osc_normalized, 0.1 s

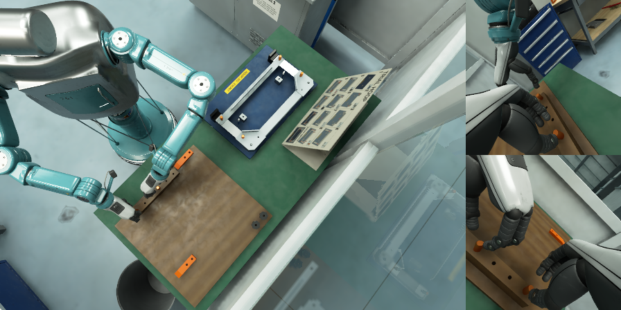R 599 90 90, 0 0 -100, 82 57 0, 24, tips 15 27 124, 21 67 125, 4 66 126. L 526 190 90, 0 0 -100, -57 82 0, 25, tips 15 -27 124, 21 -67 125, 4 -67 125. Base. Camera 726 463 1201, -22 6 -97, 23 97 0

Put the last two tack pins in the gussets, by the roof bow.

[0.000, 0.000, 0.000, 0.000, 0.000, 0.000, 0.49, 0.000, 0.000, 0.000, 0.000, 0.000, 0.000, 0.000, 0.000, 0.000, 0.000, 0.000, 0.000, 0.000, 0.000, 0.000, 0.49, 0.000, 0.000, 0.000, 0.000, 0.000, 0.000, 0.000, 0.000, 0.000, 0.000, 0.000, 0.000]
